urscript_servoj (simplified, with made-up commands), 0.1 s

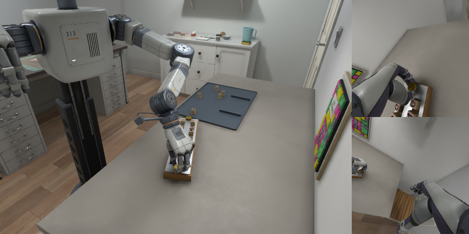R joints 97 74 -62 120 -97 93 -137, 469 -328 1261, 0 0 -100, 100 0 0, 96, tips 15 -12 123, 21 106 124, 4 106 125, -13 107 122, -28 104 102. L joints 73 17 -93 78 42 -58 64, 646 3 911, 0 0 -100, -98 21 0, 18, tips 15 -31 124, 23 -64 125, 6 -65 125, -10 -43 56, -22 -42 51. Torso joints 773. Base. Camera 1028 -415 1434, -59 63 -50, 73 69 1
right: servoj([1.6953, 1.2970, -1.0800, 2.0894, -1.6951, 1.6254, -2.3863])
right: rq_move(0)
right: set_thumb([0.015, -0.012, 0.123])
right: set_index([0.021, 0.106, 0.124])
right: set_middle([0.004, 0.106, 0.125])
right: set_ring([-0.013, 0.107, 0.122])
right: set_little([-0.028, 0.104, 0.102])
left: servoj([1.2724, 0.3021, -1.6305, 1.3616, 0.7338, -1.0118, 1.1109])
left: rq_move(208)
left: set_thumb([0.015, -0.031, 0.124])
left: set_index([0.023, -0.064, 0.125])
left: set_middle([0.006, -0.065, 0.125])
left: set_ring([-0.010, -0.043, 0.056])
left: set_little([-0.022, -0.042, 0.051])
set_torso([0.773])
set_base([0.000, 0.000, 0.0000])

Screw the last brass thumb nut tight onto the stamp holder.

left: servoj([1.2721, 0.3036, -1.6285, 1.3571, 0.7411, -1.0058, 1.1015])
left: rq_move(247)
left: set_thumb([0.016, -0.047, 0.119])
left: set_index([0.023, -0.057, 0.123])
left: set_middle([0.006, -0.057, 0.122])
set_base([0.000, 0.000, -0.0003])
